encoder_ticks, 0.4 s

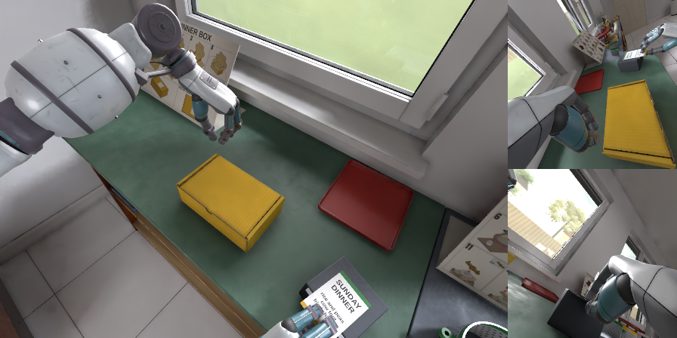R joints 51 26 -56 119 -69 -95 72, 676 -136 852, 73 -50 -47, 39 -26 88, 1, tips 21 46 152, 30 67 154, 6 67 155. L joints 105 28 -50 52 89 -84 -57, 946 214 934, 0 0 -100, -28 96 0, 4, tips 22 -46 154, 30 -70 154, 6 -70 154. Torso joints 370. Base. Camera 553 -39 1347, 61 23 -76, 41 -91 6
2630,2340,1415,3403,1262,965,2870,1,21,46,152,30,67,154,6,67,155,3240,2365,1482,2642,3057,1091,1404,4,22,-46,154,30,-70,154,6,-70,154,370,0,0,2048

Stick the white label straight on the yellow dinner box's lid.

2659,2330,1428,3455,1281,949,2796,0,22,53,150,30,62,153,6,62,153,3241,2365,1482,2641,3057,1090,1404,3,22,-46,154,30,-70,154,6,-70,154,369,0,0,2048
